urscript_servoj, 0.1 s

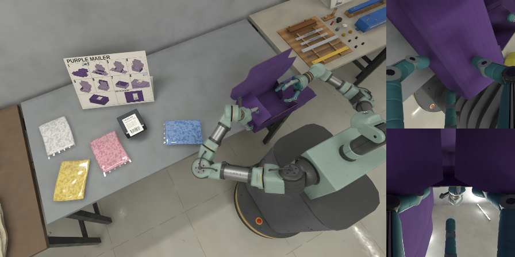R joints 41 50 -39 101 -67 74 31, 452 -119 911, -4 98 -17, -86 5 50, 73, tips 0 -44 147, 39 23 147, -38 22 147. L joints 57 49 -47 123 -111 92 -50, 411 114 884, 2 -65 -76, 3 -76 65, 73, tips 0 45 147, 39 -22 146, -39 -22 147. Torso joints 247. Base. Camera 26 657 1978, 39 -20 -90, -46 -89 0
servoj([0.7187, 0.8739, -0.6874, 1.7625, -1.1660, 1.2833, 0.5420]) # right
rq_move(124) # right
set_thumb([0.000, -0.044, 0.147]) # right
set_index([0.039, 0.023, 0.147]) # right
set_middle([-0.038, 0.022, 0.147]) # right
servoj([0.9989, 0.8638, -0.8238, 2.1402, -1.9315, 1.6079, -0.8811]) # left
rq_move(124) # left
set_thumb([0.000, 0.045, 0.147]) # left
set_index([0.039, -0.022, 0.146]) # left
set_middle([-0.039, -0.022, 0.147]) # left
set_torso([0.247])
set_base([0.000, 0.000, 0.0000])

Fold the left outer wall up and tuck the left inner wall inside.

servoj([0.6761, 0.8550, -0.6803, 1.7302, -1.1495, 1.2900, 0.4676]) # right
rq_move(101) # right
set_thumb([0.000, -0.050, 0.147]) # right
set_index([0.056, 0.015, 0.145]) # right
set_middle([-0.039, 0.022, 0.147]) # right
servoj([1.1967, 0.7714, -1.0159, 2.1129, -2.0988, 1.8021, -0.8219]) # left
rq_move(123) # left
set_index([0.039, -0.022, 0.147]) # left
set_middle([-0.038, -0.023, 0.147]) # left
set_base([0.000, 0.000, 0.0002])
